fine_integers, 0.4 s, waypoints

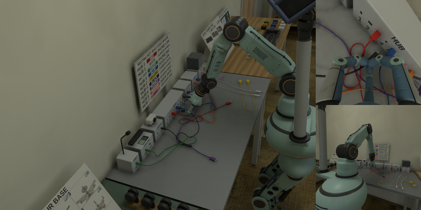R 552 6 855, 52 17 -84, 31 -95 0, 1, tips 0 -8 133, 6 4 130, -7 7 134. Base. Camera -65 1486 1977, 40 -73 -55, -90 -42 -9
55248,568,85452,-28940,-4553,-8639,69,0,-808,13330,623,357,12959,-671,709,13411,0,0,0

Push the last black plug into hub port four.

57538,279,84336,-28801,-5439,-8751,0,0,10,12707,69,22,12568,421,-267,12475,-1,1,0
